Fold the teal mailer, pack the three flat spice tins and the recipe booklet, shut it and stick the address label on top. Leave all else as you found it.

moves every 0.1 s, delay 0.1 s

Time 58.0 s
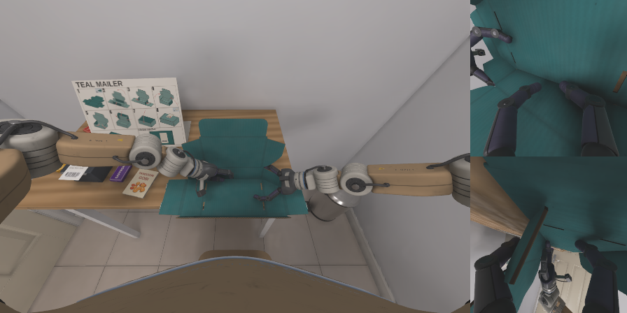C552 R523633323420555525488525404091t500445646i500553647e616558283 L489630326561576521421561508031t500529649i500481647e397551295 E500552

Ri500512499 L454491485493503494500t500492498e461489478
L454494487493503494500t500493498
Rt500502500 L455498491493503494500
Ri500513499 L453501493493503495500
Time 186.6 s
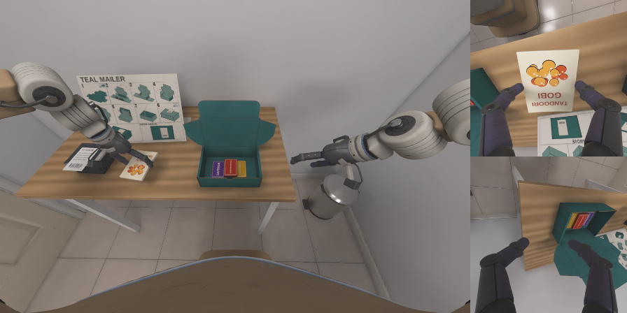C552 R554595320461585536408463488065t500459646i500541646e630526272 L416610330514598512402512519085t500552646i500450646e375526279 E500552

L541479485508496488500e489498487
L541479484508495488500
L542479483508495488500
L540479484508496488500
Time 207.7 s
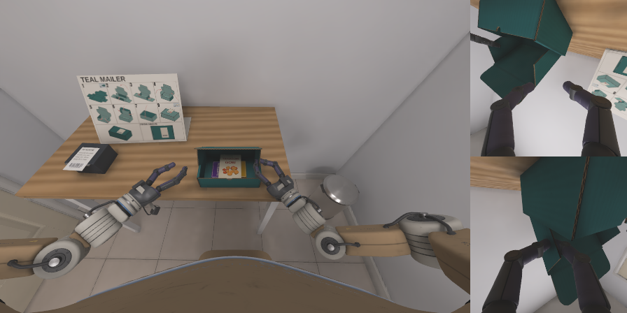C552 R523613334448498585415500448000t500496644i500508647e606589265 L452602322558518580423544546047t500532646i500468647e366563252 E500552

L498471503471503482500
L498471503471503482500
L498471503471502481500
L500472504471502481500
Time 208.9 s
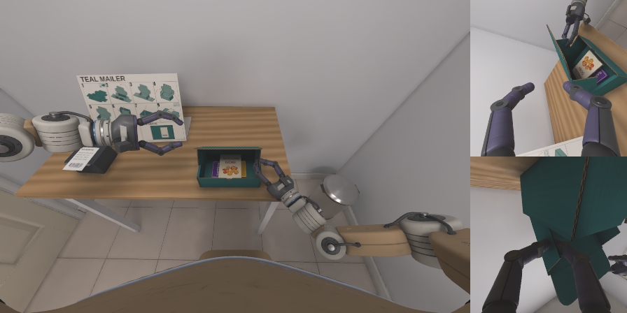C552 R523612334448498585415500448000t500496644i500508647e606588265 L461574333589533532487584448047t500532646i500468647e365541265 E500552

L535487513475501484500
L543492507484501490500
Rt500521489i500454456 L550498501493500495500
L552501497
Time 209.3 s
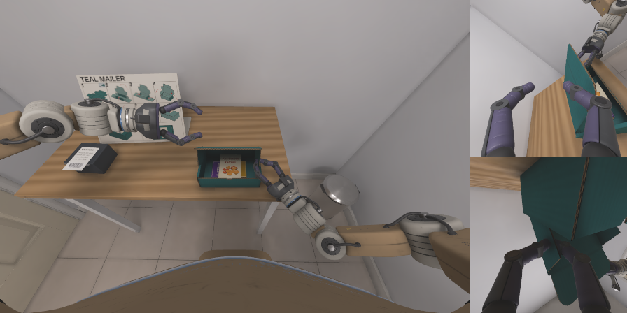C552 R523612334448498585415500448000t500496644i500508647e606588265 L479570337594525522499569428047t500532646i500468647e375546278 E500552

L550502494e525506525
L542506490e521506519
L530510486
L516516482500498501500
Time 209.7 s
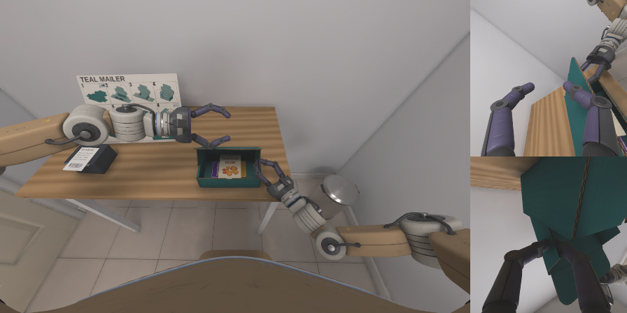C552 R523612334448498585415500448000t500496644i500508647e605588265 L496573333594525523499569428047t500532646i500468647e383549286 E500552

L505519480500497503500
Ri500454455 L500522481500495505500
L500524483501493507500
L501527488501492509500
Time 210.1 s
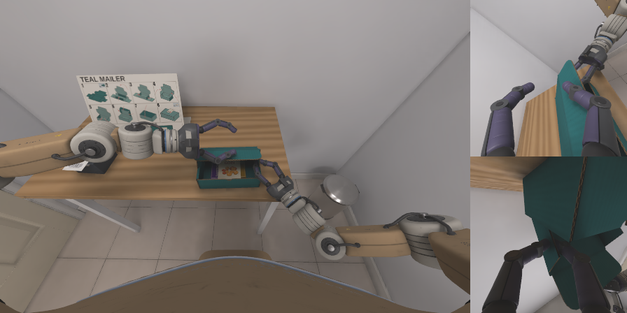C552 R523613334448498585415500448000t500495644i500508647e605589265 L498582326590531529500569428046t500531646i500468647e383553284 E500552

L501528494500490510500t500502500
L501527502500489512500
L501526508500488513500t500505501
L501521513501489512500t500507501
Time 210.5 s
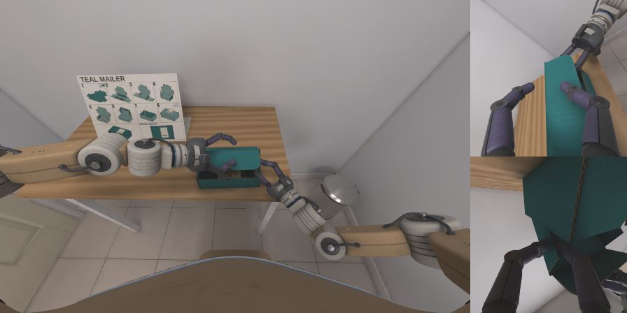C552 R523613334448498585415500448000t500495644i500508647e605589265 L498593327579545542499569428042t500527645i500468647e387556287 E500552

L500516514501491509500t500508502
L499508509501495506500t500508501
L498503504
hold
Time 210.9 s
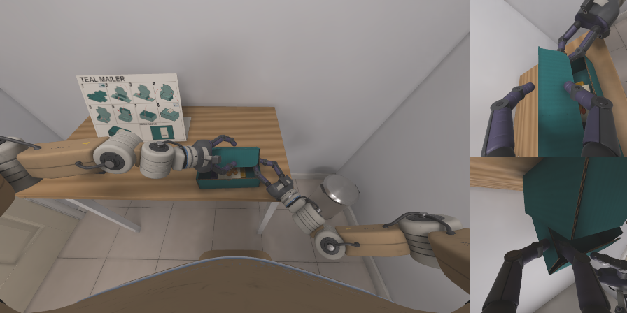C552 R522613334448498585415500448000t500495644i500508647e605589265 L498598331571551548499569428051t500536646i500468647e392556290 E500552

Lt500501501
Ri500454454 Lt500497500i500506499
L499501502t500495500
L500502504t500495500i500505500e502498502
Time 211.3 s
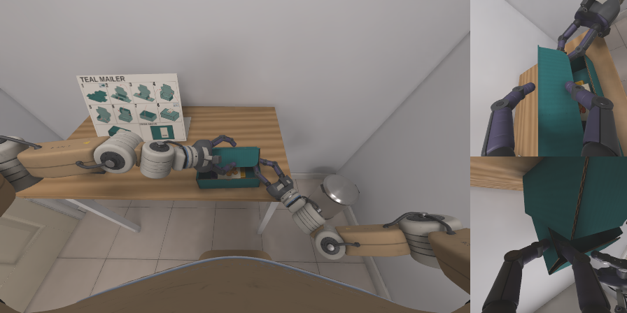C552 R523613334448498585415500448000t500495644i500508647e605588265 L498598331571551548499569428046t500535646i500472646e392556290 E500552

L500503506t500495500i500505500
L499504506t500495500i500504500
L499504507t500494500i500505500
L500504507t500494500i500499500
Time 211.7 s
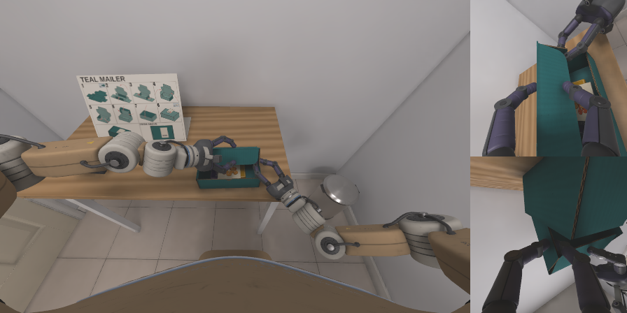C552 R523613334448498585415500448000t500495644i500507647e605588265 L498600334571551548499569428038t500530646i500476647e393556290 E500552

L500503508t500496499i500507498
L499502508t500495498i500508497
L499501507i500507498
L500501506
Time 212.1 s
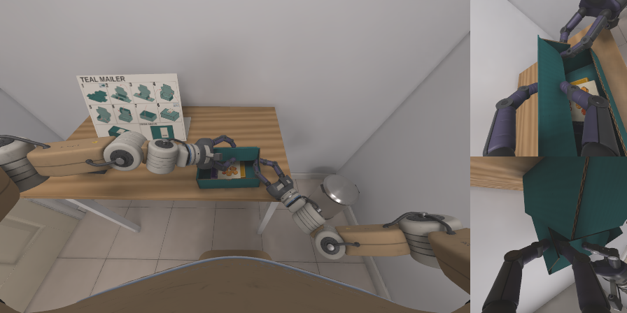C552 R523613334448498585415500448000t500495644i500508647e605588265 L498602337571551548499569428029t500526645i500481645e393557291 E500552

Rt500521489i500454453 L499500505t500495499i500506499
L499500504t500494499i500507499
L499499503t500493499i500507498
Lt500492499i500509498
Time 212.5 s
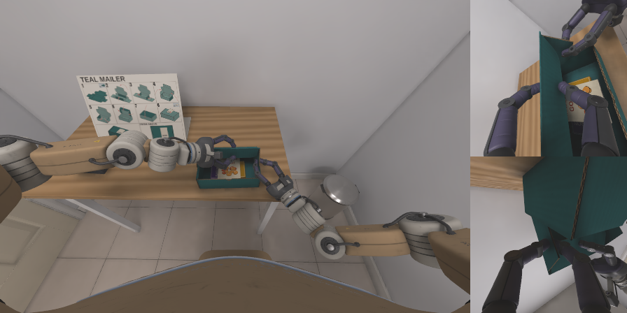C552 R523613334448498585415500448000t500495644i500507647e605589265 L498602338571551548499569428022t500523645i500484645e394557291 E500552

Lt500492498i500510497
Lt500491498i500511497
Lt500490497i500512496
Lt500489497i500514496
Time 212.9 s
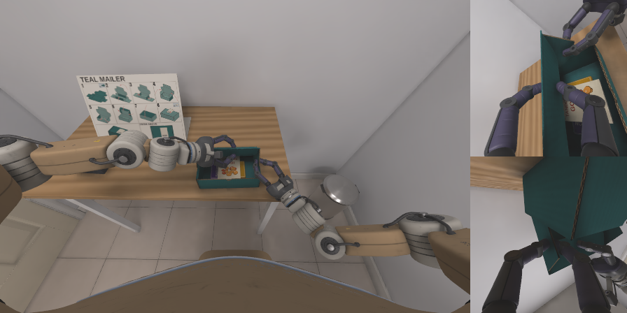C552 R522613334448498585415500448000t500495644i500507647e605589265 L498602338571551548499570428015t500519645i500487644e394557291 E500552

Lt500490497i500514495
Lt500491497i500515494
Lt500492497i500515494
Lt500492497i500515494
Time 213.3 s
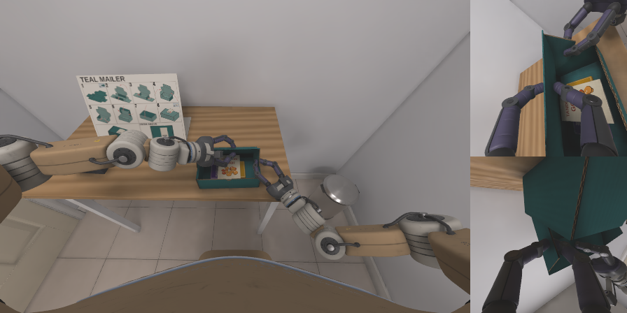C552 R522613334448498585415500448000t500495644i500507647e605589265 L498602339571551549499570428009t500515644i500490644e394557291 E500552

hold
Li500515494
hold
hold
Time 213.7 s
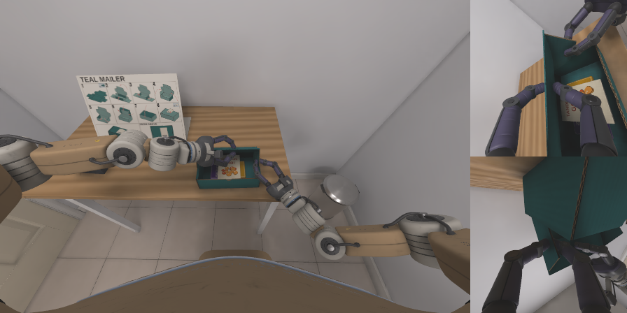C552 R522613334448498585415500448000t500495644i500508647e605589265 L498601339571551549499570428007t500514644i500491644e394557291 E500552

L499500498499500500500
Rt500511495i500470480 L499500496497499500500t500497499i500507497
Rt500499500i500499500 L499499492493497500500t500501500i500500501
Rt500498500i500502500 L499498488488497500500t500502500i500498500
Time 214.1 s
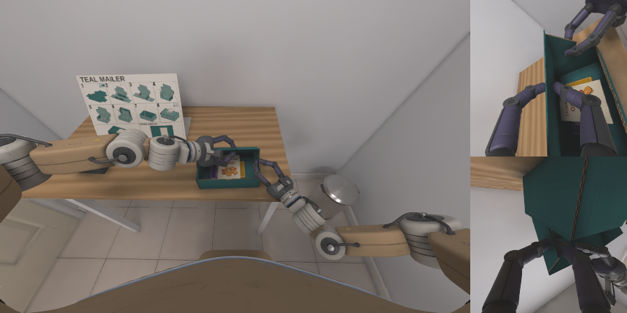C552 R523613334448498585415500448000t500495644i500509648e605589265 L498601338570553548501566425011t500515644i500488646e394556291 E500552

Rt500496500i500503499 L500497488484499500500t500503500i500498499
Rt500489501i500509499 L501496490481500500500t500509500i500491498
Rt500486501i500510499 L501496495479500499500t500517501i500485499
R501499497t500491501i500507499 L500498498478500499500t500517500i500484499e511484510
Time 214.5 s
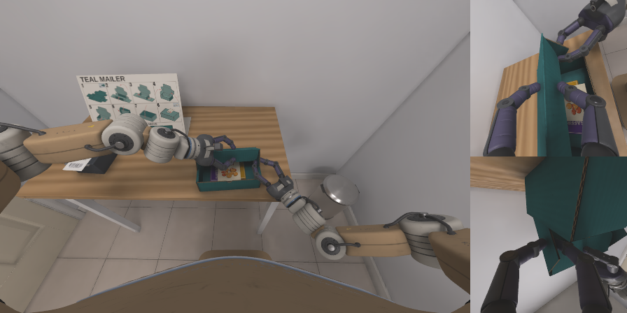C552 R523613334447498585415500447016t500484645i500517647e605588265 L498601334570563534502545411036t500528645i500475646e396551294 E500552

R502500492t500497501i500502500 L500500501477500500500t500514500i500487500
R503502486500499500500 L500501502483500500500t500508500i500494500
R505503480500498500500t500501500 L500500501492500500500t500496500i500506500
R511503478500498500500 Lt500490500i500512499
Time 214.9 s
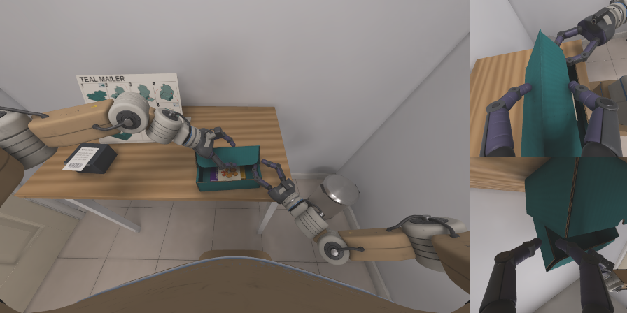C552 R524614328446498584416500446021t500481646i500519647e608589262 L498602334570569517503522402059t500540645i500465646e400547297 E500552

R519500480500498500500
R527498485e522487492 L500499498t500493500i500511499
R534495488e525482492 Lt500494499i500512498
R535491492498500500500e528477492 L500502496503500500500t500493499i500514498
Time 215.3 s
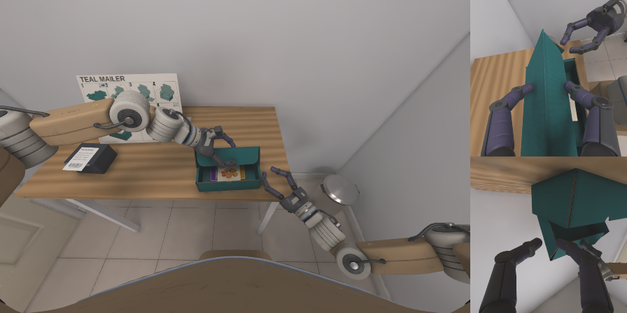C552 R535614322445499583417500445021t500481646i500519647e617584257 L498601334570569517503522402047t500533646i500469646e400547297 E500552

R533487495492501500500e531471493 L500506493507500500500t500492499i500515497
R527484497486502499500e530466495 L499510491511500500500t500492499
R517484498481503499500 L499513490513500500500t500496499i500508498
R510485499479503499500 L499513492512500501500t500499500i500505500
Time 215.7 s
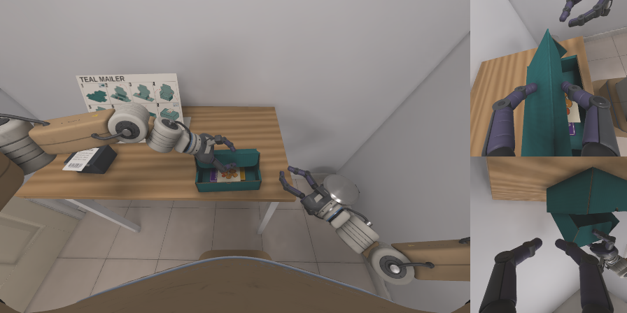C552 R546609321447515584415490448021t500481646i500519647e629570255 L498605332570566527503535407037t500528645i500474645e397551295 E500552

R506486499478503498500 L499513493509500501500t500501500i500503500
R505486498478502498500 L498512495507500500500t500501500i500501500
R505486498478502498500 L498511496505500500500t500501500
R505486499477502498500 L499509496i500500501
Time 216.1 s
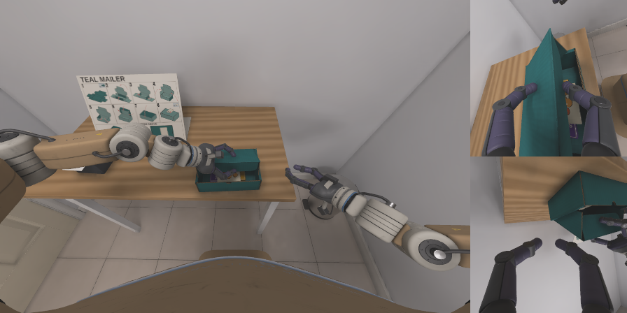C552 R549604320451543576413477457021t500481646i500519647e636555255 L498610330570563534502545411041t500531646i500473646e396556292 E500552

R505487499478503498500 L499508496499500500500
R507487499478503498500 L499507496495500500500i500500501
R508488500477503498500 L499506494493500500500t500499500i500501500
R509489501476503497500e489461530 L499504495493499500500t500499500
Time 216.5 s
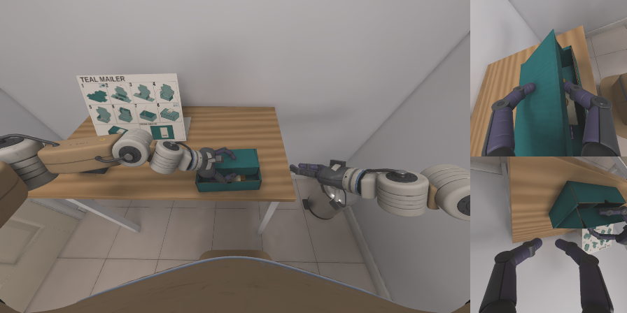C552 R552599320455565561411466469021t500481646i500519647e637539261 L498613328570564531502541409046t500532646i500469647e396557292 E500552

R509488500475504497500 L499503496
R507490499480503497500 L498501498498500500500
R503494499488502498500
hold
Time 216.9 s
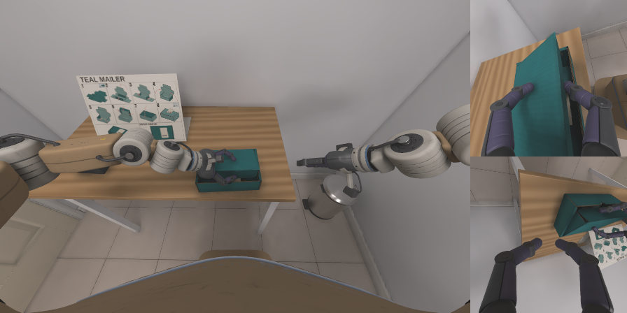C552 R556596319459580544409463483021t500481646i500519647e633529268 L498613327570565529502538407049t500533646i500467647e396557292 E500552

L499501499
hold
hold
hold
R497499499
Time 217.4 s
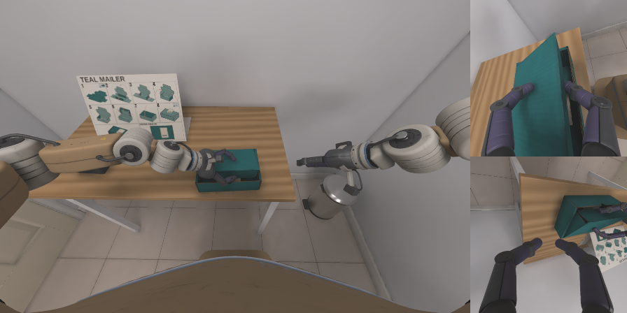C552 R555596320460580543409463483021t500481646i500519647e633528268 L498613327570565529503538408049t500533646i500467647e396557292 E500552

hold
hold
hold
R501496499495500499500 L499501496495499500500t500499500i500503500
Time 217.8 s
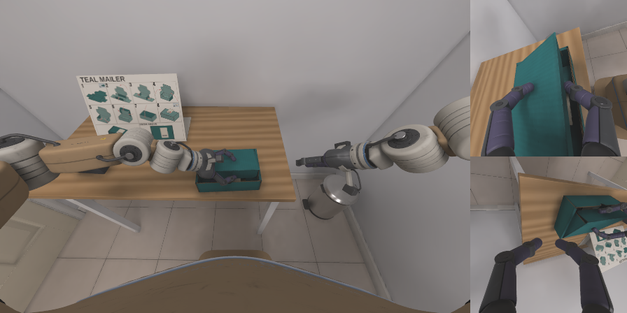C552 R555596320459580543409463483021t500481646i500519647e632528269 L498613327570565529503538408049t500533646i500467647e396557292 E500552

R502493499490501499500 L500501494491498500500t500505500i500497500
R501493500492501500500 L500500492488498500500t500512500i500489499
R500497499497501500500 L500501491488499500500t500514500i500488499
L500502490487500500500i500490499
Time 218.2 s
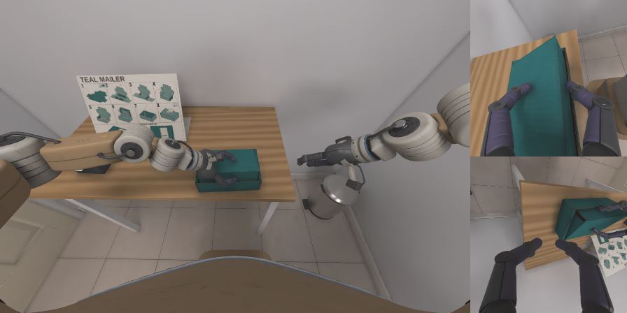C552 R556595319460584536408462488021t500481646i500519647e631526270 L498614325570568522505526404066t500541646i500459647e398556293 E500552

L500504490487500499500i500493500e505496504
L499505492488500499500
L499506495489500500500
L499506496489500500500i500502500
